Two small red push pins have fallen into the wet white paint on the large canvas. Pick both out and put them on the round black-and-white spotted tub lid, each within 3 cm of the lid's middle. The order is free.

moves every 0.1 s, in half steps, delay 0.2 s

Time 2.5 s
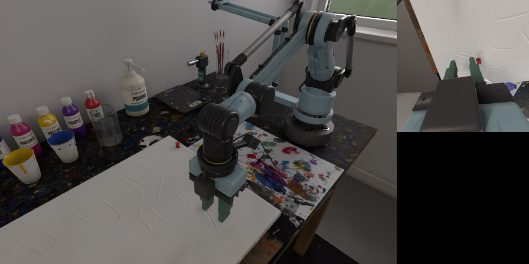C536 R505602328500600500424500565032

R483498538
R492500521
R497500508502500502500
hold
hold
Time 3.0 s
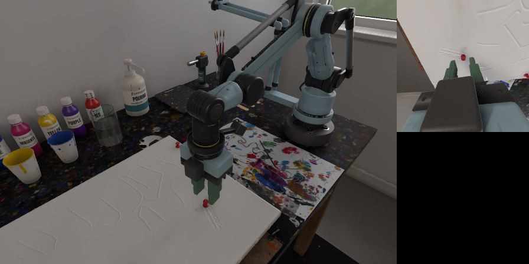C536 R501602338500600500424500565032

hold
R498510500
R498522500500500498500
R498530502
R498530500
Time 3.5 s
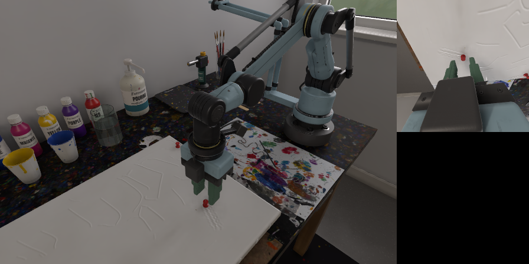C536 R501603338499600500424499565032

R498526500
R500520500
R500512500
hold
hold
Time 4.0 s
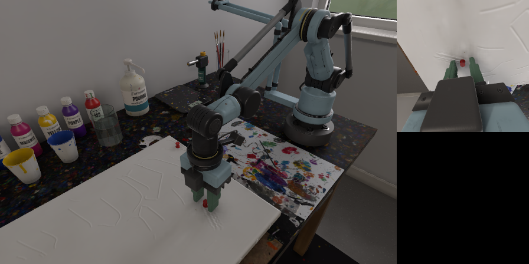C536 R500609338500600500424500565032

R500500500500502500476
hold
hold
hold
hold
hold
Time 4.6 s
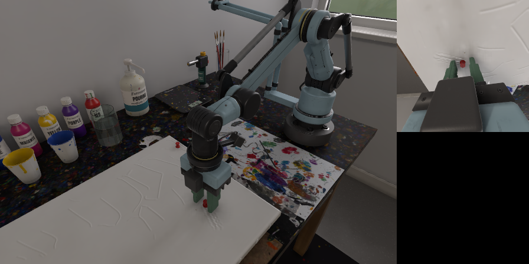C536 R500609338500600500424500565027

hold
hold
R500484502
R498468504
R491448515500502500500
R483438530500506500500
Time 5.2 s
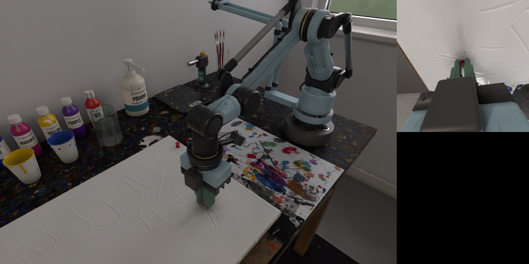C536 R500608338500600500424500565012

R469444559500514500500
R457458582500522500500
R446480599500530500500
R443492605500534500500
R443500609500538500500
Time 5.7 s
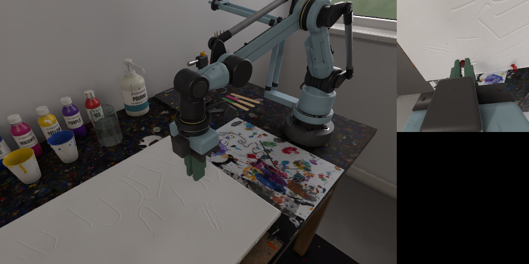C536 R495596348500600500430500571012

R443500607500538500500
R443500605500538500500
R443500607502540502500
R443500605502540502500
R443502607502538500500
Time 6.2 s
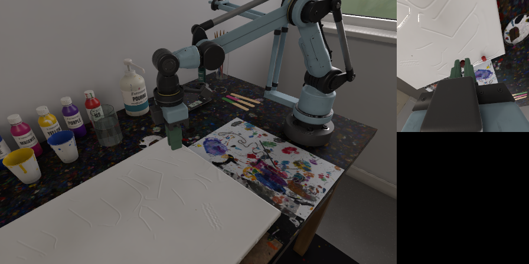C536 R481595374501600499455501589012

R443508605500534500500
R445518601500530500500
R450540593500526502500
R457560580500518500500
R467574561500510502500
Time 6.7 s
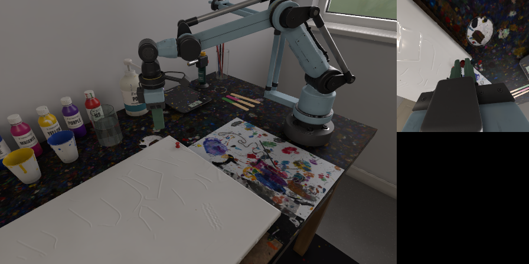C536 R466597401501600499486501599012

R478574542
R488562525
R493544515
R497522506
R498508502
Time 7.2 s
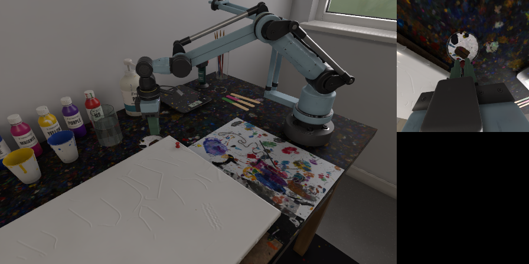C536 R459612413500600499492501600012

hold
R500500500
hold
R500506500
R500516500
R502524500502500498500
R502528500
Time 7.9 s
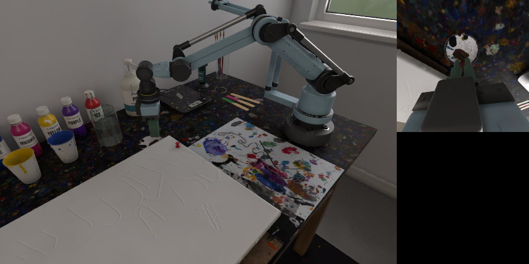C536 R459616414500600499492501600012

R502528500
R500524500500502500500
R500516500
hold
R500504500500500500521
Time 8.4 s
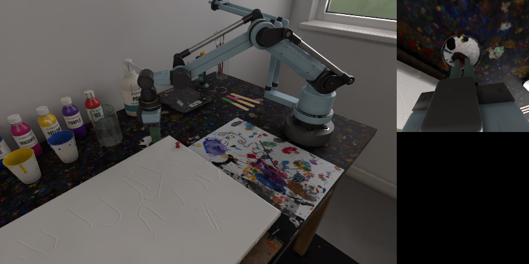C536 R459622414500600500493500600012

hold
hold
hold
hold
hold
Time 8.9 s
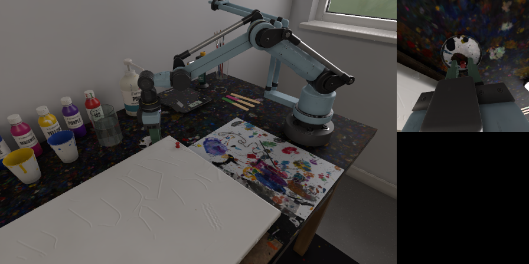C536 R459623414500600500493500600032

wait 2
R500486500
R500468500
R502448498500498500500
R506434495500494500500
R513420487500488500500
R522412476500484500500
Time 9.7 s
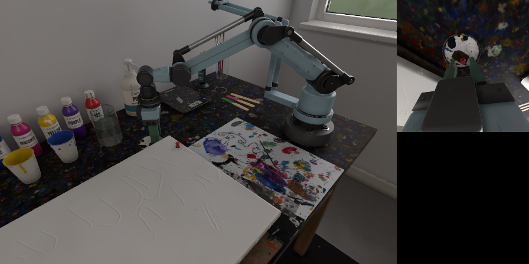C536 R459619414501600500493500600033

R537414459500482502500
R547428446500482502500
R559456435500482500500
R564482430500484498500
R561510434500488500500
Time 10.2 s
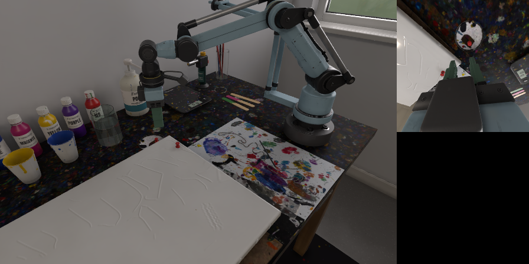C536 R465600408500600500482500598033

R549524445
R533530463
R520528478
R509518489
R504508496
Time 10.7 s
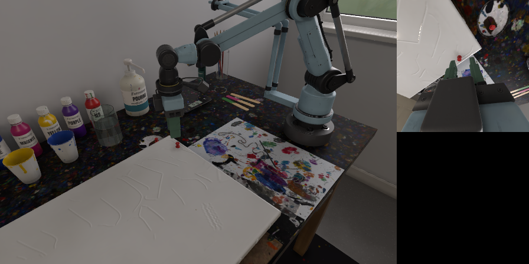C536 R479600393499600501472499596033

hold
hold
R500510500
R500522500498498498500
R500530500
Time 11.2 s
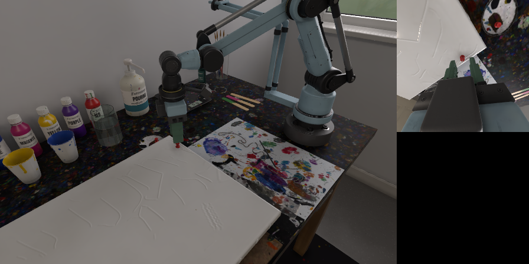C536 R480602391499600500472499596033

R500530500
R500526498
R500520498
R500512500
hold
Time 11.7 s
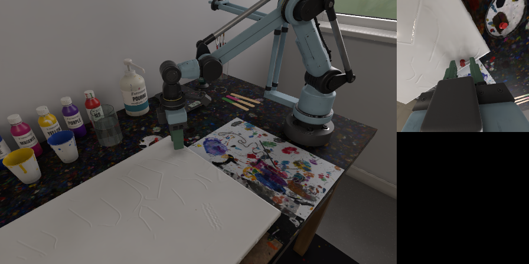C536 R480608391500600499471501596033

hold
R500498500500500500476
hold
hold
hold
hold
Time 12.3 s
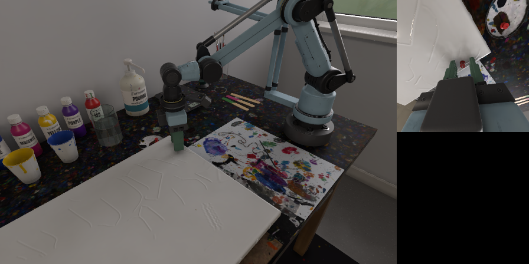C536 R480609391500600500471501596033

hold
hold
hold
hold
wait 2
R500500500500500500497
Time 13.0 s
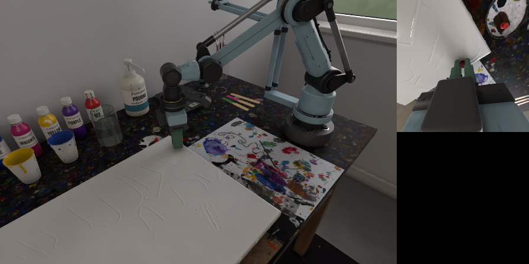C536 R480609391500600500471501596012

R500500500500500500497
R500500500500500500497
R500500500500500500497
R500500500500500500497
R500494500500500500497
R498480500500500500497
R494460505500502500497
R485444513500504500497
R466442529500510500497
R444452545500514500497
R425472561502518500497
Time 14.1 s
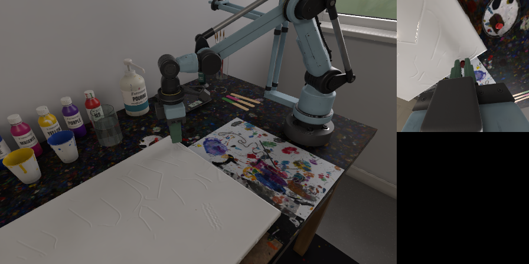C536 R479604392500600500472501596011

R418498567502518500497
R421528565500518500497
R431554556500516502504
R446570545500514502500
R461574532
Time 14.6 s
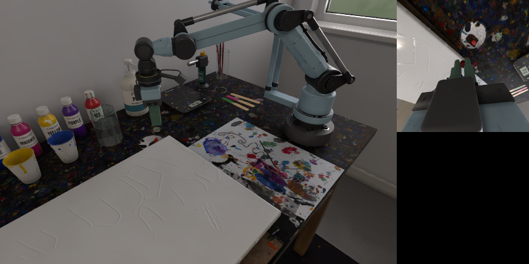C536 R462598405501600500486500599011

R476564520500504500500
R483550512
R491532509
hold
hold
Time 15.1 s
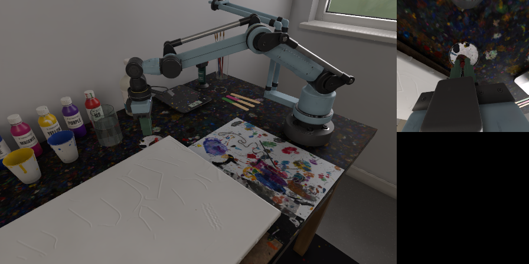C536 R453614413501600500492500600011

hold
R500510498
R500520498
R498528498
R498528500
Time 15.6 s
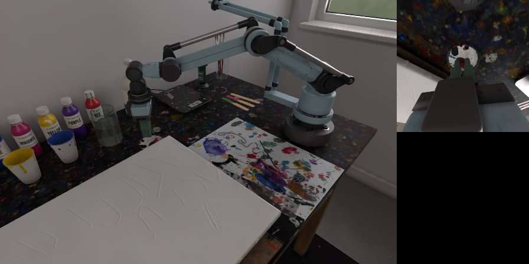C536 R452616413501600500492500600011

R500526500
R500520500500500502500
R500512500
R500506500500500500521
R500504500
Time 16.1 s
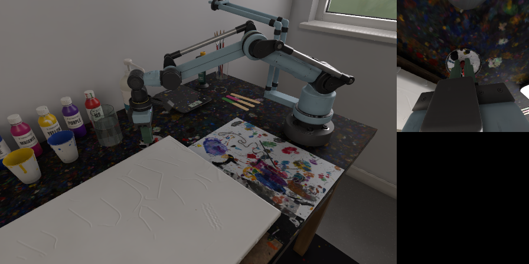C536 R452622413500600500492500600011

hold
hold
hold
hold
hold
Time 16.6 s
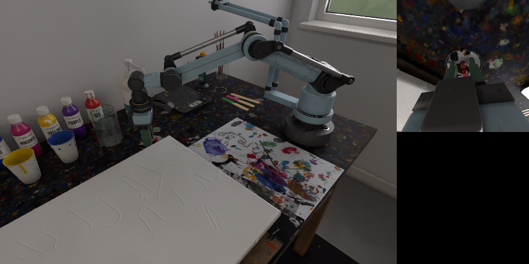C536 R452623413500600500492500600032

hold
R500486500
R500470500
R502452498
R504438496
R513424489
R519420484
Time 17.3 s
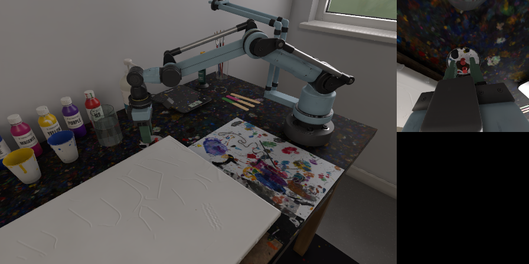C536 R452619413500600500492500600032

R523424482
R521434482
R517448486
R513464489
R508480495
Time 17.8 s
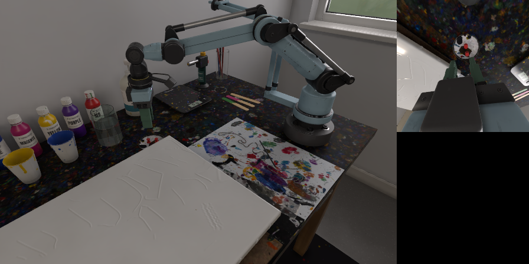C536 R456602410500600500492500600032

R504492498
hold
hold
hold
hold
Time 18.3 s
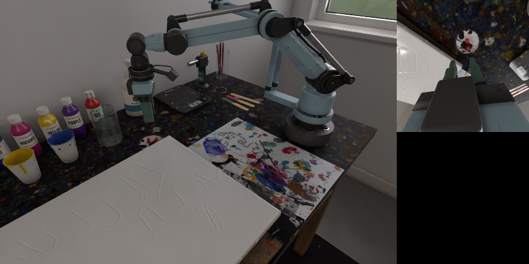C536 R458595408500600500492500600032

hold
hold
hold
hold
hold
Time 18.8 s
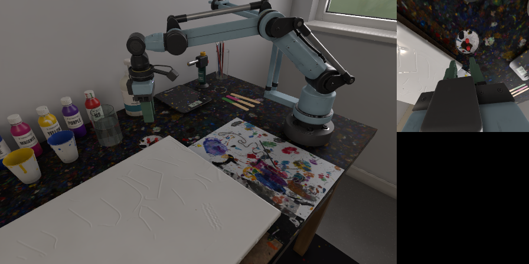C536 R458595408500600500492500600032

hold
hold
hold
hold
hold
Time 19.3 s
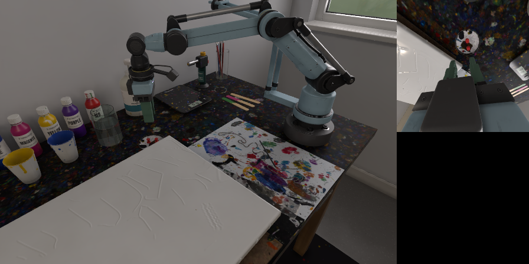C536 R458595408500600500492500600032

done
